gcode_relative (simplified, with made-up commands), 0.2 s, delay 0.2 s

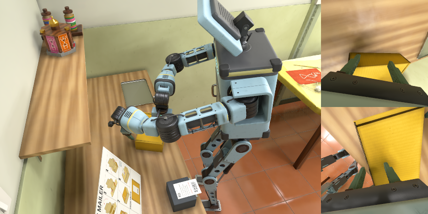R 380 79 96, 0 0 -100, 100 -6 0, 53. L 540 126 84, -19 -33 -92, -5 -94 35, 80. Base. Camera 297 1010 1095, 7 -74 -67, -100 -9 0

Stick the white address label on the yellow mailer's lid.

T1 G91 G1 X3.2 Y-11.0 Z10.6 A0.0 B0.0 C-1.3 S12.4
T2 G91 G1 X-11.6 Y35.5 Z8.1 A7.0 B-7.5 C-7.8 S38.8
